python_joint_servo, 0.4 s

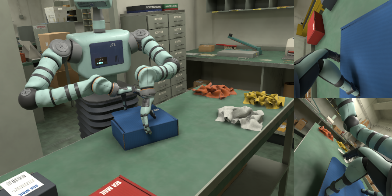R joints 41 49 -52 125 80 -43 3, 349 -1 116, 6 42 -91, 20 88 42, 81, tips 14 -14 102, 18 88 104, 3 90 105. L joints 68 16 -55 76 73 -93 37, 530 -29 76, 2 33 -94, -62 74 25, 81, tips 12 11 103, 17 -89 104, 3 -89 105. Torso joints 300. Base. Camera 1337 -525 510, -81 49 -32, 53 84 -7
right.servo_j([0.715, 0.850, -0.915, 2.186, 1.389, -0.755, 0.057])
right.gripper.move(0.081)
right.move_thumb(0.014, -0.014, 0.102)
right.move_index(0.018, 0.088, 0.104)
right.move_middle(0.003, 0.090, 0.105)
left.servo_j([1.180, 0.284, -0.967, 1.325, 1.273, -1.623, 0.637])
left.gripper.move(0.081)
left.move_thumb(0.012, 0.011, 0.103)
left.move_index(0.017, -0.089, 0.104)
left.move_middle(0.003, -0.089, 0.105)
torso.move(0.300)
base.move(0.000, 0.000, 0.000)

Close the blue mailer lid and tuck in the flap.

right.servo_j([0.660, 0.819, -0.953, 2.123, 1.362, -0.697, -0.048])
right.move_thumb(0.014, -0.009, 0.104)
right.move_index(0.018, 0.090, 0.103)
left.servo_j([1.166, 0.301, -0.971, 1.358, 1.256, -1.609, 0.614])
left.move_thumb(0.013, 0.011, 0.103)
left.move_index(0.018, -0.089, 0.105)
left.move_middle(0.003, -0.090, 0.105)
